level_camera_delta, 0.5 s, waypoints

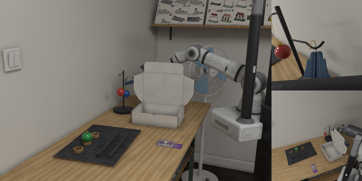R -57 439 1936, -87 12 -47, -46 12 88, 0. Base. Camera 612, 0 25 97, 100 -1 0

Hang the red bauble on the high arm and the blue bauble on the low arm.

R501508500500495500503 B500500500
